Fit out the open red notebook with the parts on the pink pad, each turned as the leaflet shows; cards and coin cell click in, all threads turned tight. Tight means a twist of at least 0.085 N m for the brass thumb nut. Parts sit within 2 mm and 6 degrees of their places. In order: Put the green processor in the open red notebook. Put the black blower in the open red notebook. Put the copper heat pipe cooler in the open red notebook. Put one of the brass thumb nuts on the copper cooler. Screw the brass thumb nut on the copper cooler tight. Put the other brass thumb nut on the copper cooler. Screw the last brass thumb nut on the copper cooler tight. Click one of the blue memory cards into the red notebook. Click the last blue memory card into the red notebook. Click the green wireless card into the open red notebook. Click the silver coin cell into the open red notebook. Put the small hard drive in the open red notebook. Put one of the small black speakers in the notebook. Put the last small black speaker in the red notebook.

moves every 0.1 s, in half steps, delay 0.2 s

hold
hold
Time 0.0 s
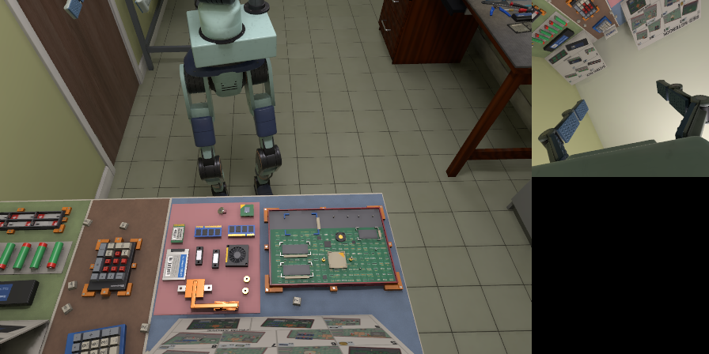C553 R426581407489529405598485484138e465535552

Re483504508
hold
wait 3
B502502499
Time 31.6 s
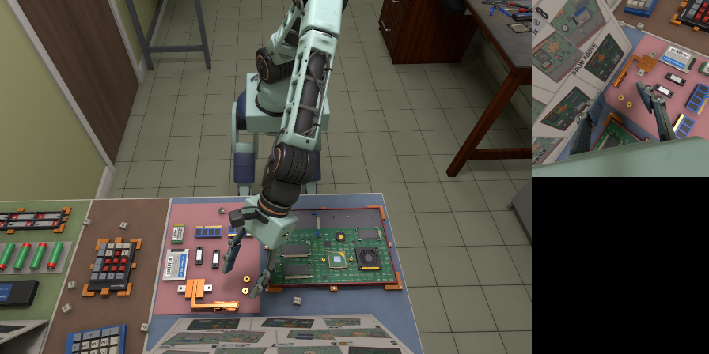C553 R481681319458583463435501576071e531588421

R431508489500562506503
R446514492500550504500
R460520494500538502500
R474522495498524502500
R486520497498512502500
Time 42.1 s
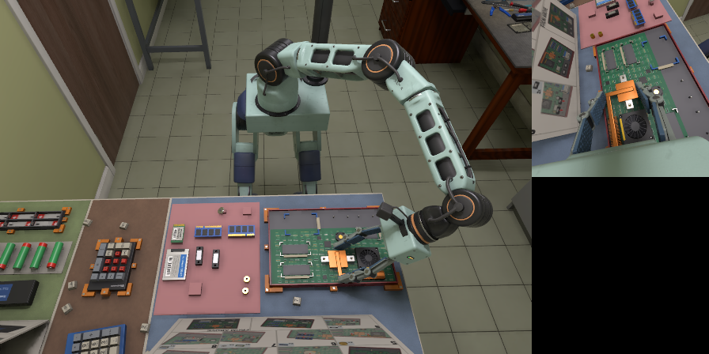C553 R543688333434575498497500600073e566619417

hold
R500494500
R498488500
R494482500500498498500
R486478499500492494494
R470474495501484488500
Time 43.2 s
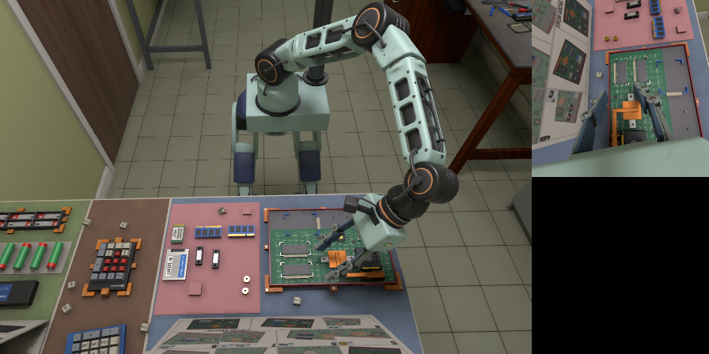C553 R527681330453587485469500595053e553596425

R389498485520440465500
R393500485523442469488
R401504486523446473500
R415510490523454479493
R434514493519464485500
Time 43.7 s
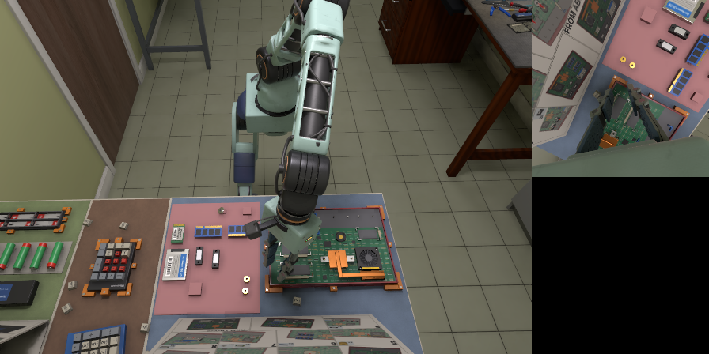C553 R499681326490599489425500566030e520587417

R452518494514472489500
R470520497508484494500
R486520499504492498500
R496514498
R498510500
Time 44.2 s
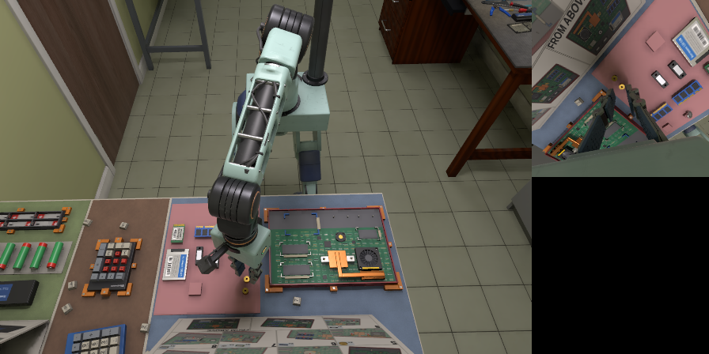C553 R487686325501600500412501548025e509595408

hold
R500502500
hold
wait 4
R500504500
R500510502502500500500
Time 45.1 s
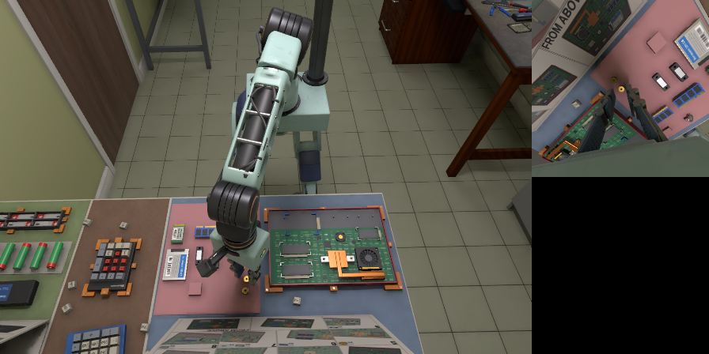C553 R487687325500600500412500547025e509595408

R498518502
R498520502
R498518502
R500516500
hold
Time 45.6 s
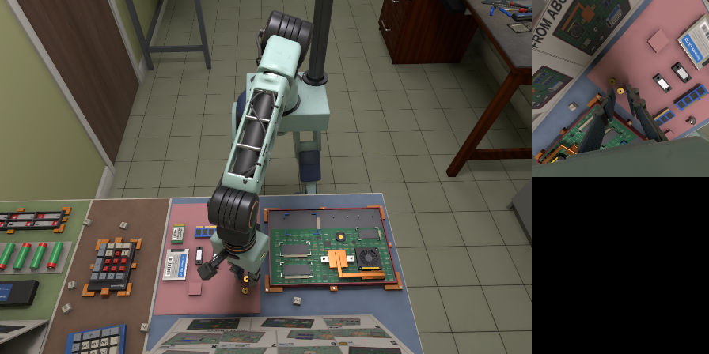C553 R487691325500600500412500547025e509596407

R500504500
hold
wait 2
R500500500500500502482
hold
hold
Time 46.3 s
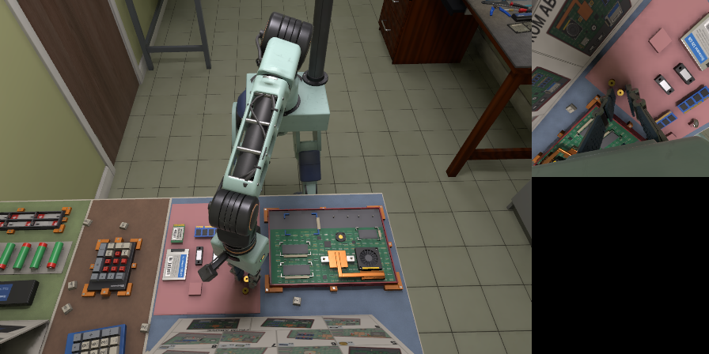C553 R487693325500600500412500547025e509597406

hold
hold
hold
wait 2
R500494500
R500488500
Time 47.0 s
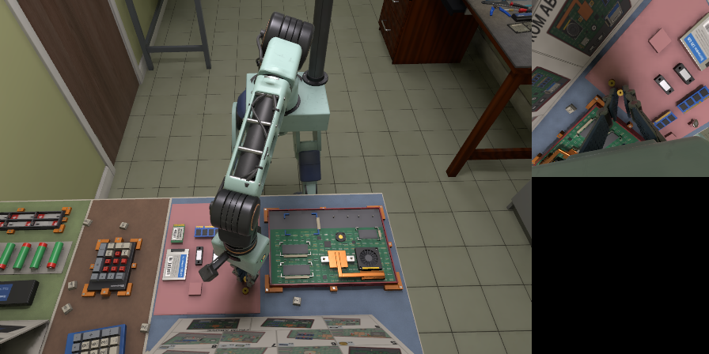C553 R487693325499600500412499547013e509597406

R500478500
R502468500
R504462500500492500500
R508460502502482500500
R514468503502468500500
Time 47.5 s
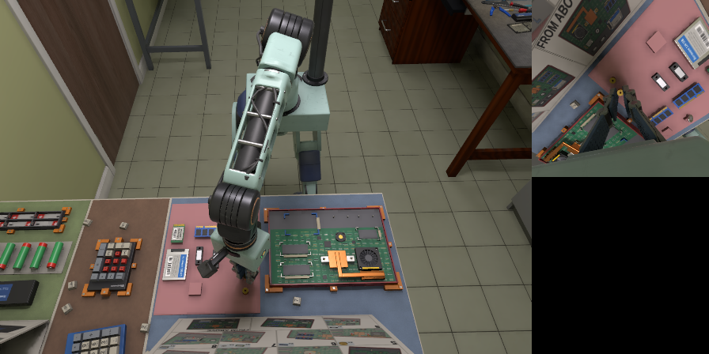C553 R487686325499600500411499545013e509595408

R522476505500454500500
R528484507500442500500
R532492509500432500500
R536500508500424500500
R536500508500422500500
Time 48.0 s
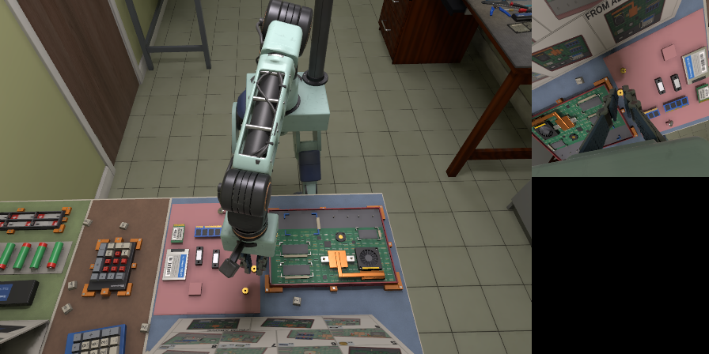C553 R494680326499600501400499500013e509591411

R536500508500422500500
R536498508500424500500
R538498508500424500500e506492510
R538500508500422500500
R536500508500422500500
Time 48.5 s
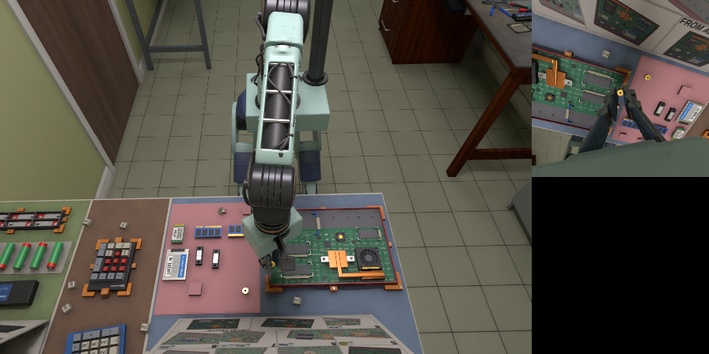C553 R504680329499600500426500433013e509588414

R536500508500422500500
R538500508502422500500
R538500508502422500500
R536500508500422500500
R534498509500424500500
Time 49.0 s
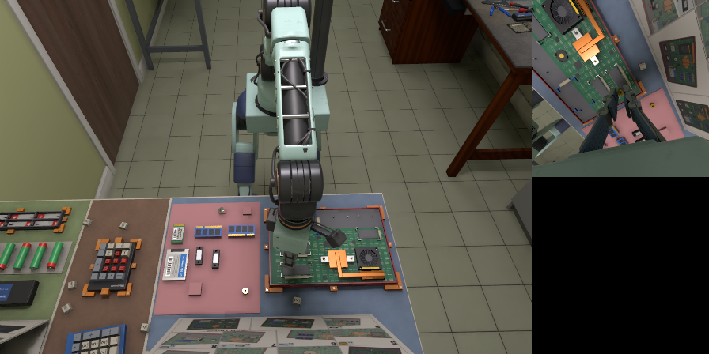C553 R514680331499600501491501400013e509587416

R536498508500424500500
R536500508500422498500
R536500508500422500500
R536500508500424500500
R534502509500428500500
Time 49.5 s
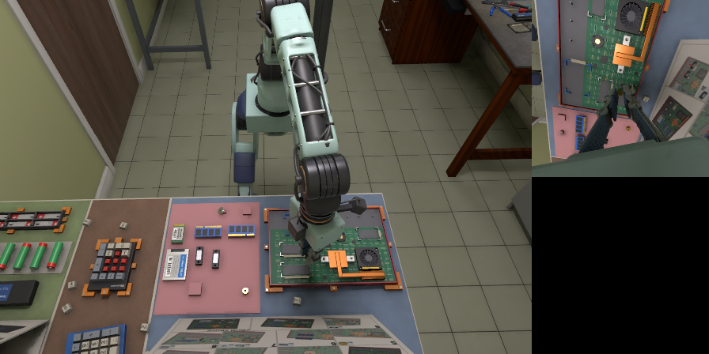C553 R524680334500600500560500420013e508586417

R528504507500436500500
R524508505500450500500
R518510505500464500500
R510508504500478498500
R504506500500488498500
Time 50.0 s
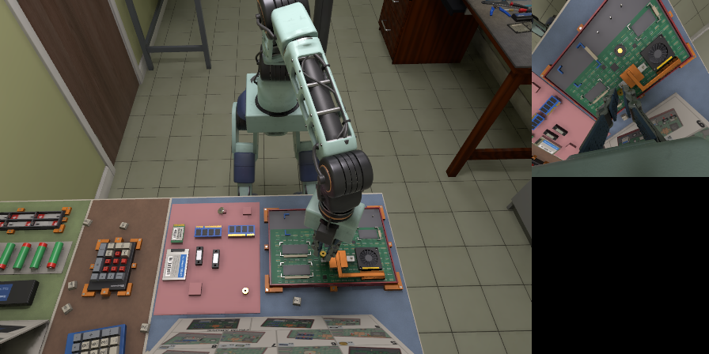C553 R531681336499600500593501463013e507586417

R502506500
hold
R500502500
hold
hold
hold
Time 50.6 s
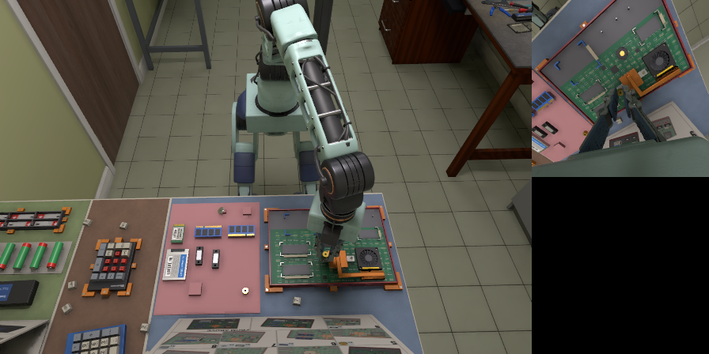C553 R532682336500600500595500467013e507587416

hold
R500502500
R500504500500500502500
R500508502
R500510502
R498510500
R498508500
R500506500
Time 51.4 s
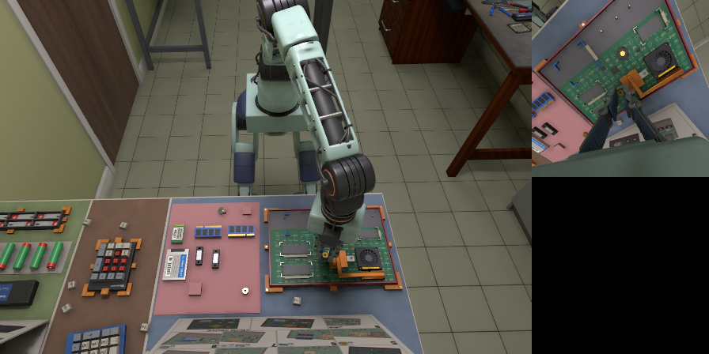C553 R532684336499600500595501467013e507587416

R500506500
R500506500
R500506500
R500506500
R500506500
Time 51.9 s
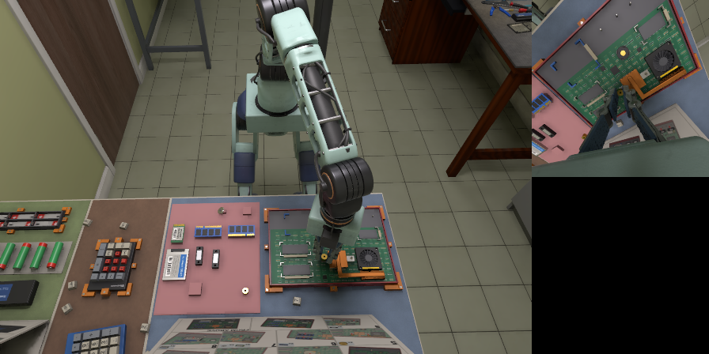C553 R532686336499600500595501467013e507588415

R500500500
hold
hold
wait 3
R500500500500546500500
R500502500500592500500
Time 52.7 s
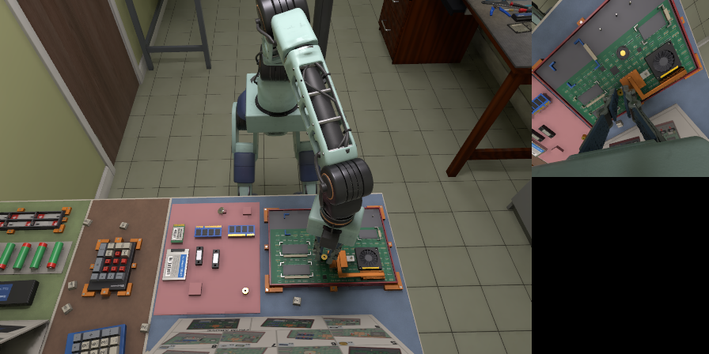C553 R532686336499600500595501467013e507588415

R500502500500608500500
R500502500500608498500
R500502500500608498500
R500502500500608500500
R500502500502608500500
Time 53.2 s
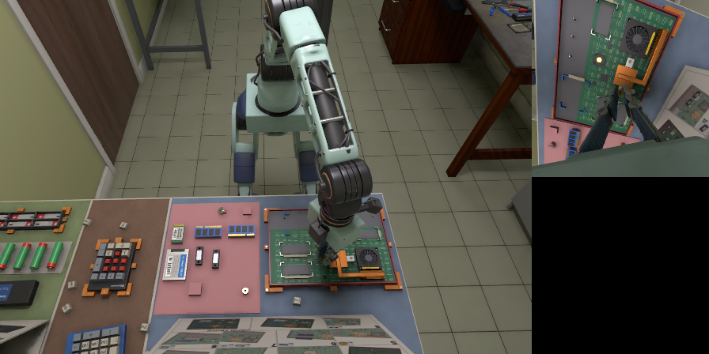C553 R532686336500600500538500407013e512587417

R500502500502610500500
R500502500500610500500
R500502500500608500500
R500502500500610498500
R500502500500610498500
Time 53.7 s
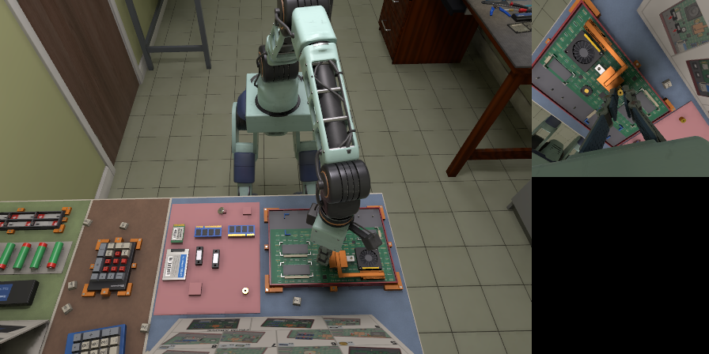C553 R532686336500600500440500420013e518586418

R500502500502608498500
R500502500502608498500e530504505
R500502500500610500500
R500502500500608500500
R500502500502608498500
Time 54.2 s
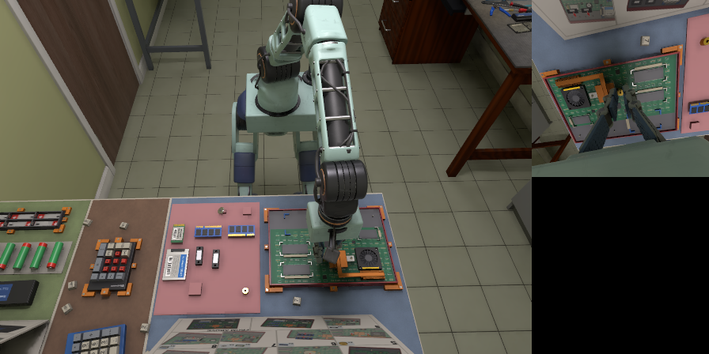C553 R532686336501600499401501510013e526587419

R500502500502610498500
R500502500500610500500
R500502500500610500500
R500502500500608500500
R500502500500610500500
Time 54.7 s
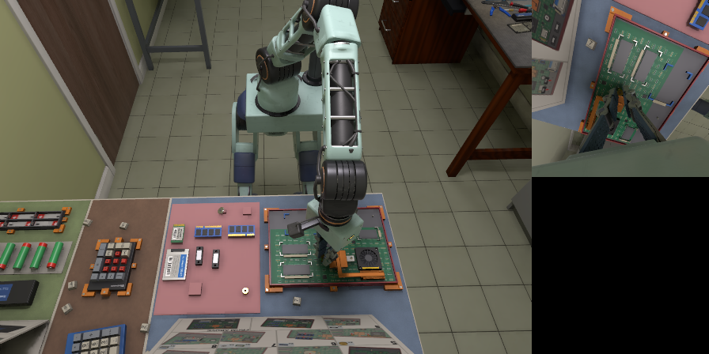C553 R532686336500600499457501590013e532588420

R500502500500610500500
R500502500500610498500
R500502500500608498500e534516499
R500502500502602500500
R500500498502564500500
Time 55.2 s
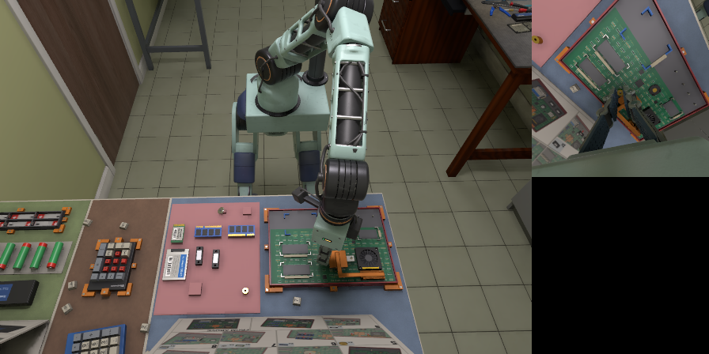C553 R532686336500600499556501583013e540591421

hold
hold
hold
R500502500498500500510
R500502500498500500507
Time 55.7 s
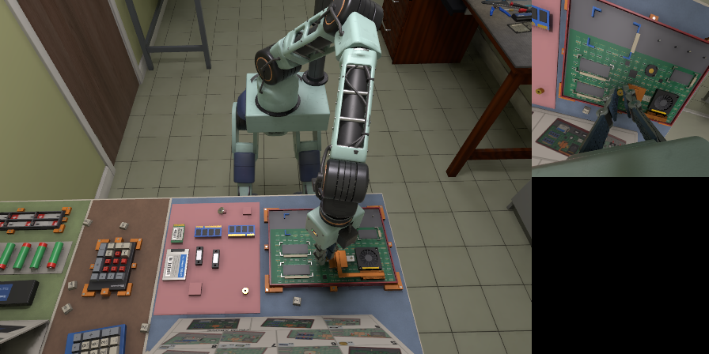C553 R532686336500600500583500556013e542593420

hold
hold
R500500500500474502500
R500500500500430502500
R500500500500400500500
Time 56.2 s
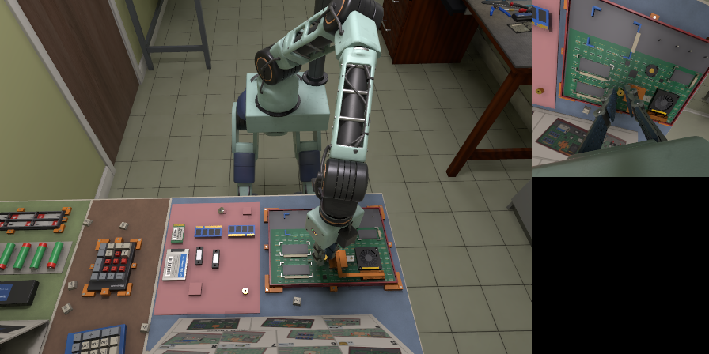C553 R532687336499600499578501562020e542592421

R498500500500390500500
R500500500500386502500
R500498500500388502500
R500498500500388500500
R500500500500388500500
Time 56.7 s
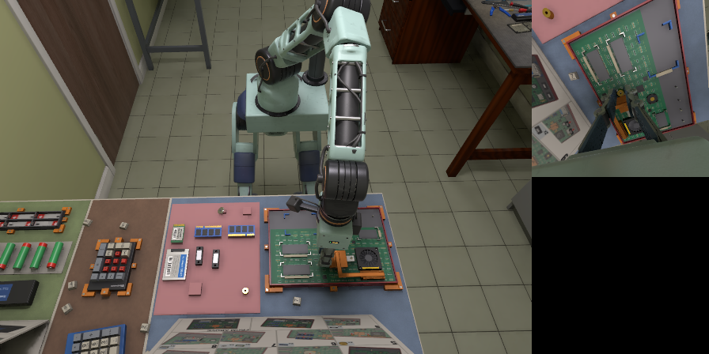C553 R532687336499600499489501599020e534589420

R500500500498388500500
R502500500498390500500
R500498500500390502500
R500500500500388502500
R500500500500388500500
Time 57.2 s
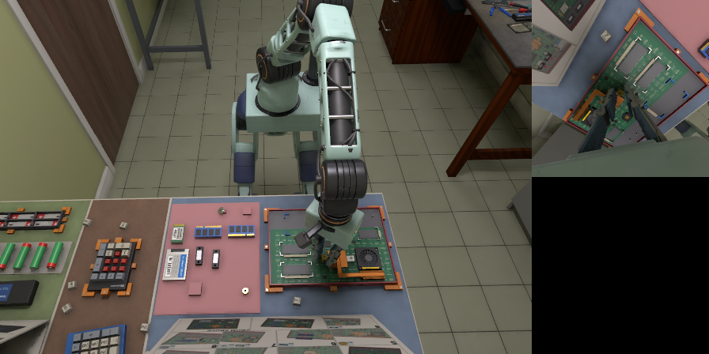C553 R532686336500600499408501539020e526587419

R500500500500388500500e482500497
R500500500500390502500
R502502502500388502500
R500500500500388500500
R500500500500390500500
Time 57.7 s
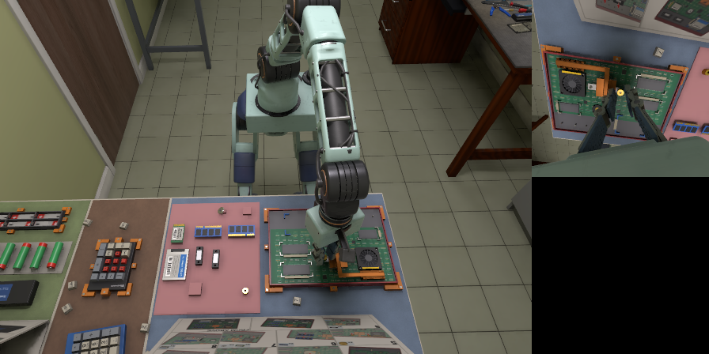C553 R532687336500600500421500439020e520587418

R500500500498388502500
R500500500498388502500
R500498500500388500500
R500500500500388500500
R500500500500390502500
